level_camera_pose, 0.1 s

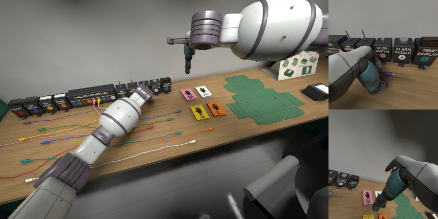R 116 287 601, 4 94 35, 12 -35 93, 85, tips 21 -14 152, 22 129 153, 9 54 93. L -106 632 680, 30 91 29, 68 0 -73, 9, tips 24 -37 133, 26 -79 135, 9 -54 93. Base. Head -27 47. Camera 656, 0 73 68, 100 0 0
R529572400504594535512465593085t500500500i500500500m500500500 L473658420530591529568500427009t500500500i500500500m500500500 B500500500 E500500

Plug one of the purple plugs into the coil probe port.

R529572400504594535512465593086 L476660423531591528565500424009
